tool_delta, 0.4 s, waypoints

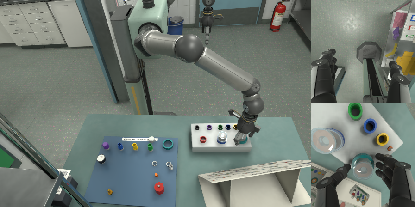R 312 869 582, -1 100 4, 74 -3 67, 62, tips 0 -40 145, 23 38 147, 0 39 147, -23 39 146. L 256 710 1289, 0 100 0, -14 0 -99, 126, tips 0 76 145, 23 -74 147, 0 -74 147, -23 -74 147. Base. Camera 945, -9 71 70, 99 12 0

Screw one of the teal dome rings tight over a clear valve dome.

R501500500501501465475t500512500i500489500m500489500r500488501 L500500500500500500500 B500500500
